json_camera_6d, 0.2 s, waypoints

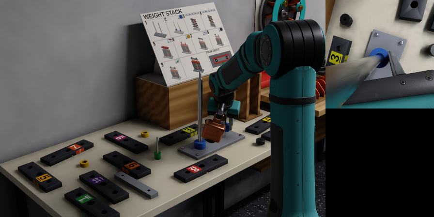R 228 64 1682, 11 68 72, 96 13 -26, 38. Camera 719, -3 -94 -35
{"arm": {"position": [0.228, 0.064, 1.682], "rotation": [0.272, -0.719, 0.640, 0.956, 0.129, -0.263], "gripper": 0.038}}

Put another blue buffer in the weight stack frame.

{"arm": {"position": [0.229, 0.090, 1.691], "rotation": [0.274, -0.717, 0.641, 0.956, 0.133, -0.261], "gripper": 0.028}}
